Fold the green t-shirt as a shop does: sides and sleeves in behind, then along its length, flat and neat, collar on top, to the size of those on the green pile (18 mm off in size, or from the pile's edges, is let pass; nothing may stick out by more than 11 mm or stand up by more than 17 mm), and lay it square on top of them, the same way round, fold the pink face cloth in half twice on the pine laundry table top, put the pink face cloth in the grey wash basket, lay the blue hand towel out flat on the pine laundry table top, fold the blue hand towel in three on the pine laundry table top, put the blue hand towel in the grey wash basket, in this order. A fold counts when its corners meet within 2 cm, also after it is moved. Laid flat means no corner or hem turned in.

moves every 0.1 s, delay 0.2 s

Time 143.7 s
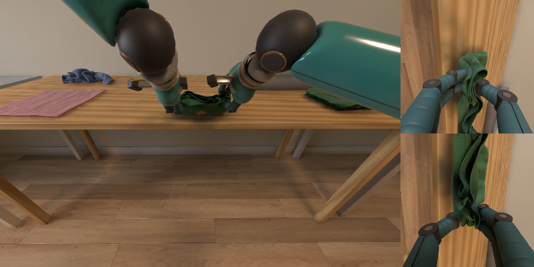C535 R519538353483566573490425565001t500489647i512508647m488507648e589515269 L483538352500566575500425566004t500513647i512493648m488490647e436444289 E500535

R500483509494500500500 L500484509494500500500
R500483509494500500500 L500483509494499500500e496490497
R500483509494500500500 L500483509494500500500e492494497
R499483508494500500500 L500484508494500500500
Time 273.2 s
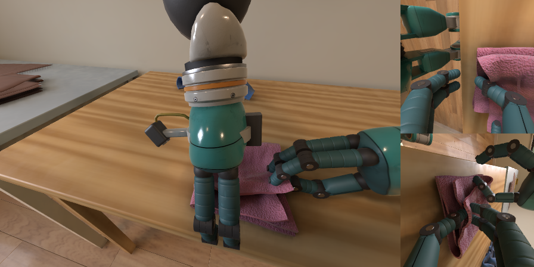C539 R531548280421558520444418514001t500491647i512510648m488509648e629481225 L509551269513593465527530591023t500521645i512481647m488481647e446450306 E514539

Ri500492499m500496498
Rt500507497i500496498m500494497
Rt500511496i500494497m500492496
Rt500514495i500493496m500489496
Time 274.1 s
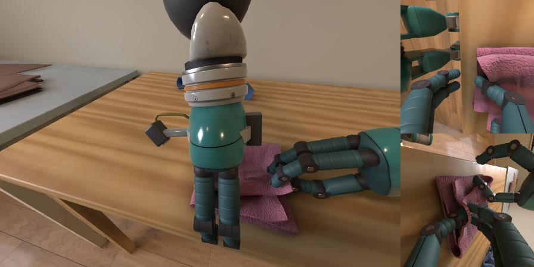C539 R531548280421558520444418514000t500490647i512507648m488507649e629481225 L509551269513593465527530591023t500521646i512481647m488481647e446450306 E514539

R499497492e502493499
R498497491e502495498
R498500491e502497497
R499499491e501496497
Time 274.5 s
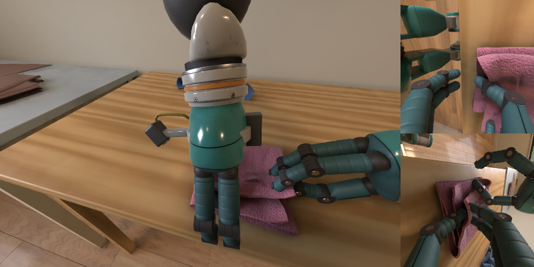C539 R530547276421558520444418514000t500490647i512507648m488507649e630478224 L509551269513593465527530591023t500521646i512481647m488481647e446450306 E514539

R499500490e501497497
R499501492e501498498
R499500495e501498499
R499500497e500499500
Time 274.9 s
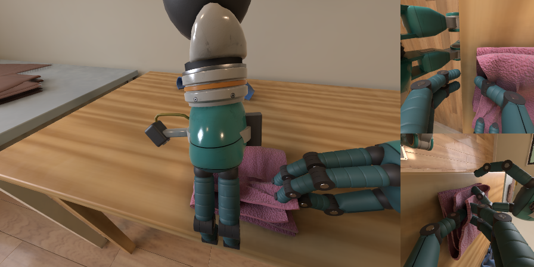C539 R530547272421558520444418514000t500490647i512507648m488507649e630477223 L509551269513593465527530591023t500521646i512481647m488481647e446450306 E514539

hold
hold
hold
R498501499
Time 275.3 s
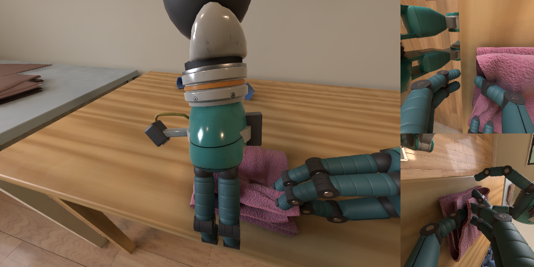C539 R529547271421558520444418514000t500490647i512507648m488507649e630477223 L509551269513593465527530591023t500521646i512481647m488481647e446450306 E514539

R496501498
R495500498
R496501498
hold
R499500500
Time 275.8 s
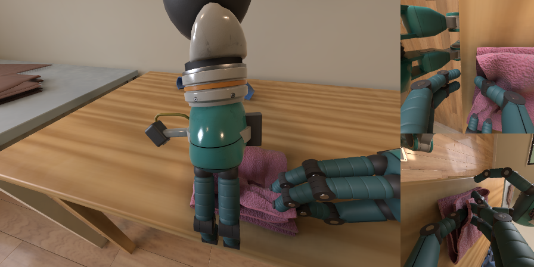C539 R528547270421558520444418514000t500490647i512507648m488507649e630476224 L509551269513593465527530591023t500521646i512481647m488481647e446450306 E514539

hold
hold
hold
Rt500507496i500497497m500494496
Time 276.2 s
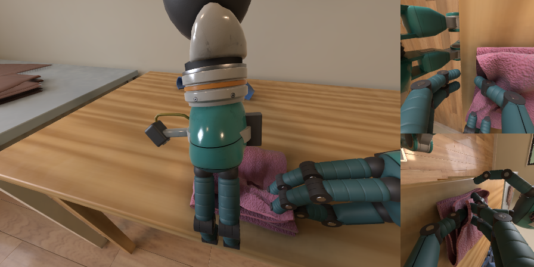C539 R527547270421558520444418514000t500490647i512507648m488507649e629476225 L509551269513593465527530591023t500521646i512481647m488481647e446450306 E514539

R500500500t500496498i500507499m500505498
Rt500489498i500513499m500513498
Rt500487499i500513500m500514499
Ri500510500
Rt500495500i500505500m500505500
Rt500499500i500501500
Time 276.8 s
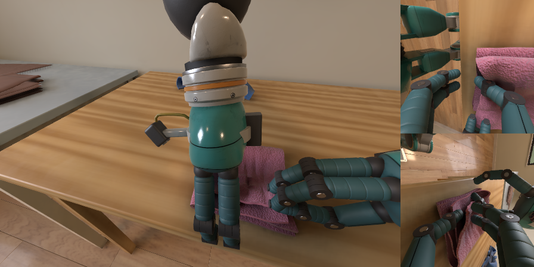C539 R527547270421558520444418514021t500480645i512518647m488518646e629476225 L509551269513593465527530591023t500521646i512481647m488481647e446450306 E514539

hold
R500499500
R499498500
hold
R499499501
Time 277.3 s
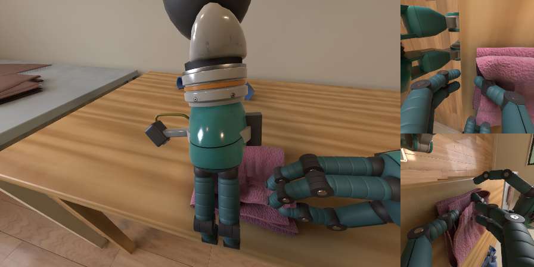C539 R527547270421558520444418514026t500478645i512521647m488521647e629476225 L509551269513593465527530591023t500521646i512481647m488481647e446450306 E514539

R498498501
R498498501
R499498500
R499498500e500497502
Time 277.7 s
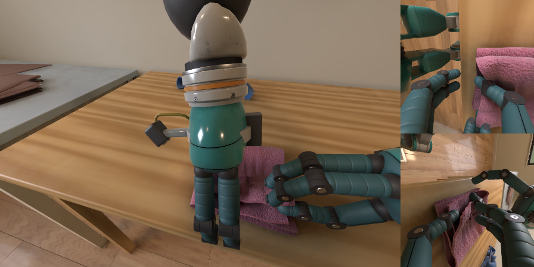C539 R526546270421558520444418514026t500478645i512521647m488521647e629475226 L509551269513593465527530591023t500521646i512481647m488481647e446450306 E514539

Re500497502
hold
hold
R502500500 L499494500t500504500
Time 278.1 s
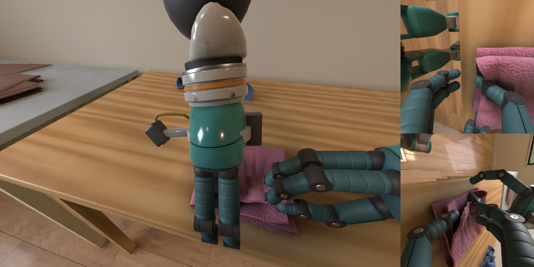C539 R526546270421558520444418514026t500478645i512521647m488521647e629474227 L509551269513593465527530591023t500521646i512481647m488481647e446450306 E514539

R503500499 L498487499
R505500498 L496486499500500499500t500503500
R506500498 L492489499499499498500t500499500
R507501498 L486494500498499495500t500497500
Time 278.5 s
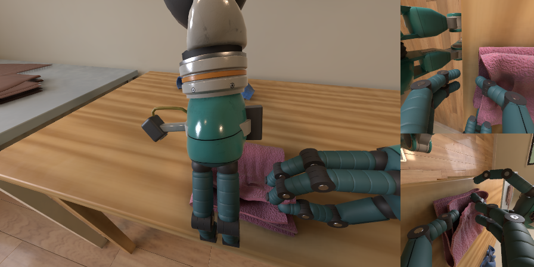C539 R527546270421558520444418514026t500478645i512521647m488521647e630475225 L508547269513593465527530591026t500524646i512481647m488481647e443447306 E514539

R506502498 L481498501498499494500
R504501498 L479500503498499493500t500498500
R504501499 L480501504498499493500
R503503499 L484503507498499493500
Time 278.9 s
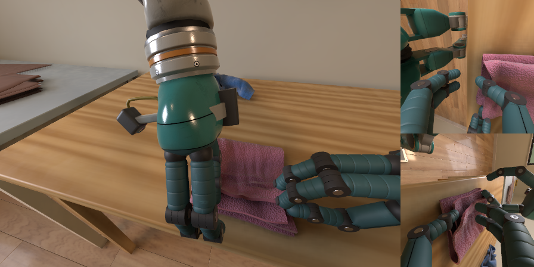C539 R530546269421558520444418514026t500478645i512521647m488521647e631475221 L502545269520591464528530591024t500521646i512481647m488481647e430447305 E514539

R503506499 L489505509498499493500
R502506499 L494505510498499494500
R501504499 L497504509498499496500
L499503505499500498500
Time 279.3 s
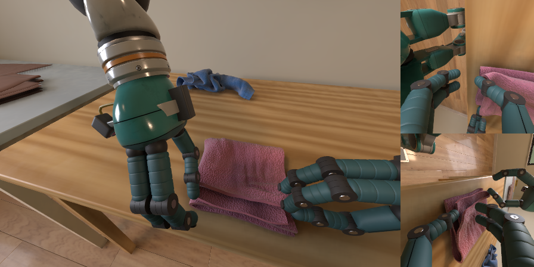C539 R531548269421558520444418514026t500478645i512521647m488521647e631477219 L496546273531587461530530591023t500521646i512481647m488481647e418452304 E514539

R500501500 L499501502500500499500
L500500500
hold
L500500499t500504500i500496500m500496500
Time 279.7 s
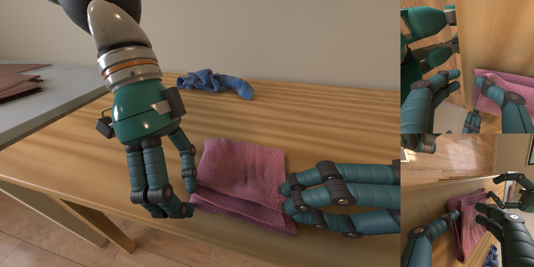C539 R531548269421558520444418514026t500478645i512521647m488521647e631478219 L495547275533586461530530591023t500521646i512481647m488481647e415453303 E514539

L498498499501501500500t500512500i500487500m500487500
R500500501 L497496499502503499500t500513500i500487500m500487500
R501499502 L495494498503505497500
R501499502 L494492497505506496500
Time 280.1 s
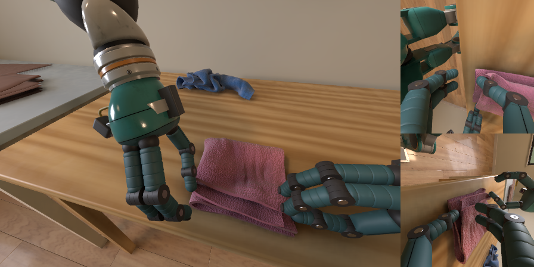C539 R531548269421558520444418514026t500478645i512521647m488521647e631478219 L494546274533586462533528590044t500531646i512470647m488470647e415452303 E514539

R501500503 L494492498506507496500
R501500503 L495492498506509496500
R501500504 L497494499507511495500
R502499504 L499496499509513494500
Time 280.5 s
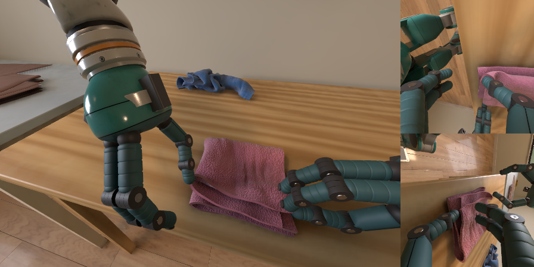C539 R532548270421558520444418514026t500478645i512521647m488521647e631478219 L492542273534587465545517587050t500534646i512467647m488467647e411449301 E514539

R501499504 L500497499509513493500
R501500503 L501497500509513494500
R501500502 L501498500509513494500e501495499
R501500502 L501498500509514494500
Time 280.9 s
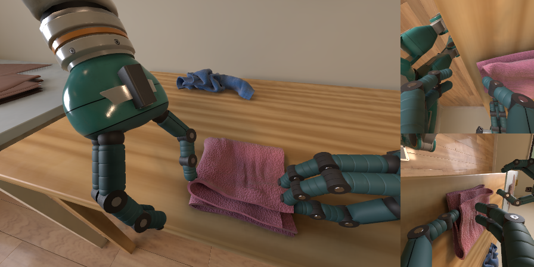C539 R532548272421558520444418514026t500478645i512521647m488521647e631478220 L492541273536588470561502579050t500534646i512467647m488467647e410448300 E514539

L502498500509514494500
L502499500509513494500
R500499500 L502499500509513493500
R499499501 L501499500509513493500
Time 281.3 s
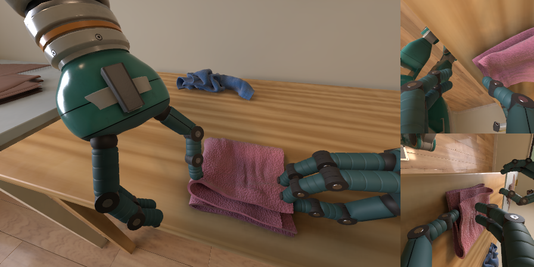C539 R532548272421558520444418514026t500478645i512521647m488521647e631479220 L493540273539589476577483562050t500534646i512467647m488467647e410447300 E514539

R498500501 L502499500509513494500
R498500500 L502500500509514494500
R498500500 L502500500509514495500e502498500
R497500501 L503500500509513495500
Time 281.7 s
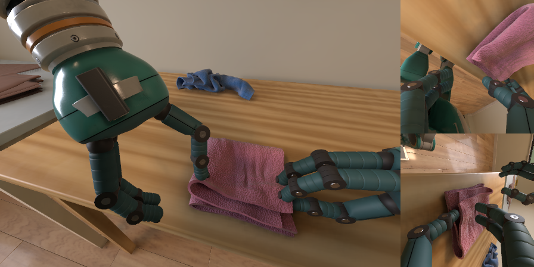C539 R532548272421558520444418514026t500478645i512521647m488521647e631478220 L494540274542588479585470544050t500534646i512467647m488467647e408447300 E514539

R497500501e499498505 L504500500509513496500
R497500501e499498505 L504502500509514497500
R496499501e499499505 L505503500509514497500
R496499501e499499505 L506503500510514497500
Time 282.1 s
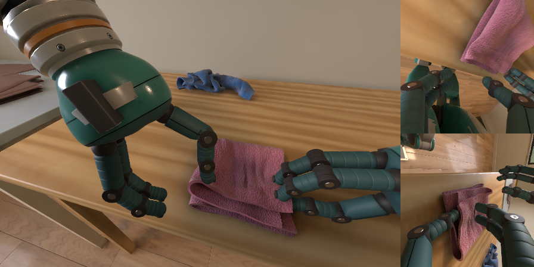C539 R531548273421558520444418514026t500478645i512521647m488521647e630478222 L495541274543588483589460521050t500534646i512467647m488467647e410447300 E514539

R495500501e499499505 L506504499510514497500
R495499501e498499505 L507504500509514496500
R496500501e498499505 L507505499508512497500
R496501501e498499505 L507506498507511498500
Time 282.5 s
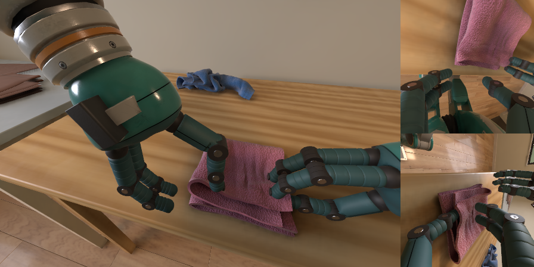C539 R528547273421558520444418514026t500478645i512521647m488521647e629478224 L498542274545588486589454495050t500534646i512467647m488467647e414448302 E514539

R497500501e499499504 L506507499506509498500
R497500501e499499504 L506508499504506498500
R497500500e499500503 L505510498
R498499501e499499502 L505511499
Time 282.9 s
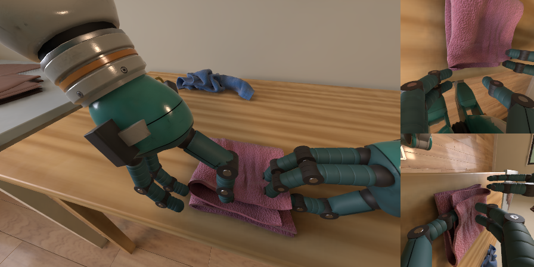C539 R527548274421558520444418515026t500478645i512521647m488521647e629477226 L501545273545588488586453479050t500534646i512467647m488467647e417452304 E514539

Re500500501 L503508499
hold
L500500500
hold
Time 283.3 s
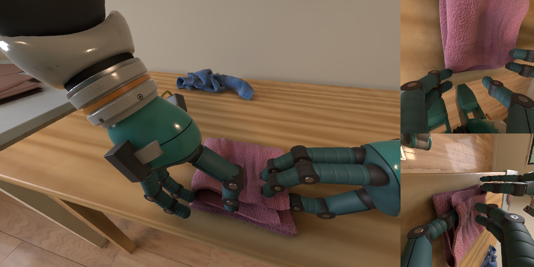C539 R527548274421558520444418514026t500478645i512521647m488521647e628477227 L502548273546588488586453479050t500534646i512467647m488467647e419455304 E514539

Rt500504500i500496500m500496500
R501500500t500505500i500495500m500495500
Ri500495500
R502500499t500505500i500495500m500495500 L499500499
R502500499t500505500i500495500m500495500 L499501499
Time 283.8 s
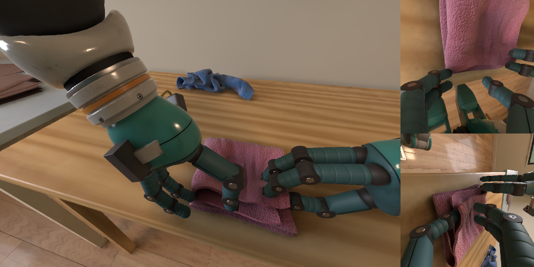C539 R527547274421558520444418514017t500482645i512516647m488517647e629477227 L502548273546588488586453479050t500534646i512467647m488467647e419455304 E514539

R502500499i500495500m500495500 L500501499
R502500500t500505500i500495500m500495500 L500501499
R502501500t500505500i500495500m500495500
R502502499i500495500m500495500 L500501500
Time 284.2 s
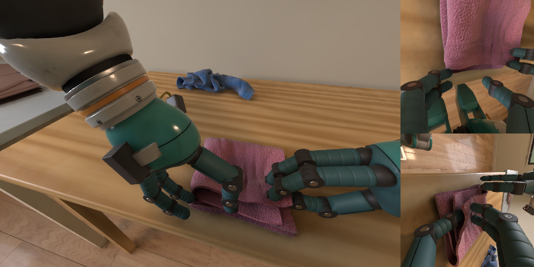C539 R528548273421558520444418514006t500487645i512511647m488511647e629477225 L502549272546588488586453479050t500534646i512467647m488467647e419456304 E514539

R502502499t500505500i500494500m500495500
R502502500t500505500i500494500m500495500 L500501500
Rt500505500i500494500m500495500 L500502500
Rt500506499i500493499m500494499
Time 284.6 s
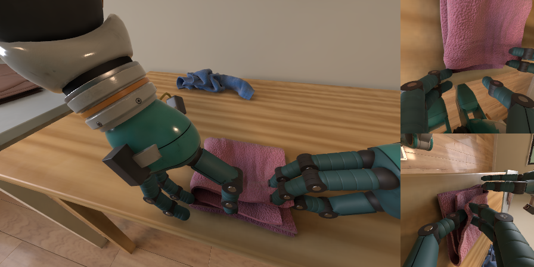C539 R529548273421558520444418514000t500491646i512507648m488507647e629478224 L502549272546588488586453479050t500534646i512467647m488467647e419456304 E514539

Rt500503499i500496499m500495499
Rt500507497i500493497m500494497 L500501500
Rt500511495i500491495m500492496
Rt500513494i500489495m500490495
hold
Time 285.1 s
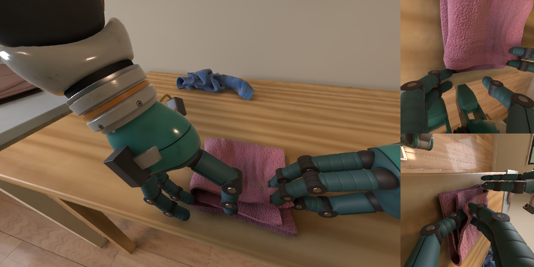C539 R529548273421558520444418514000t500491647i512506648m488506648e629478224 L502550272546588488586453479050t500534646i512467647m488467647e419457305 E514539

hold
R499500498500500498500
R499499495499500496500
R498498494498500493500
R497498493497500492500m500491496 Li500499500
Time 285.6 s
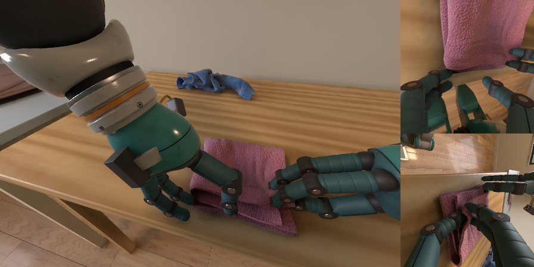C539 R528548272423560520442420515000t500491646i512506648m488506647e629475227 L502550272546588488586453479050t500534646i512467647m488467647e419457305 E514539

R495498493497499492500e495487514
R495500495497500492500e496497509
R495500498498501492500e496503507
R496500499499501494500e497504505
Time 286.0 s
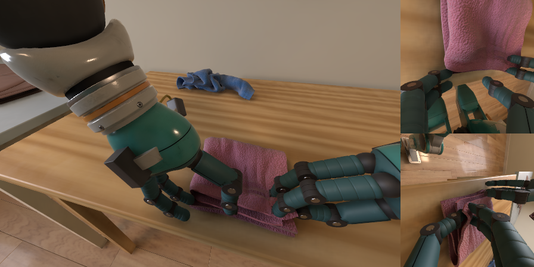C539 R527548269431570517432429517000t500491646i512505648m488506647e627469233 L502550272546588488586453479050t500534646i512467646m488467647e419457305 E514539

R498501499499500497500e498503503
hold
hold
R500500500
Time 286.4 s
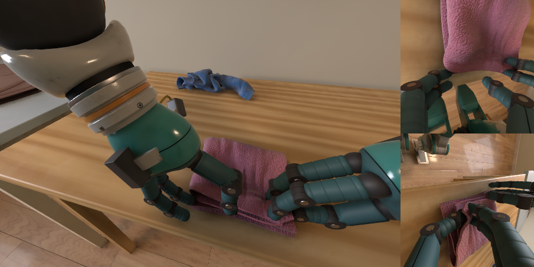C539 R526548269435574516428433518000t500491646i512505648m488506647e626470234 L502550272546588488586453479050t500534646i512467646m488467647e419457304 E514539

hold
R500502500
R500504500
R500505501 L500501500
R500505501
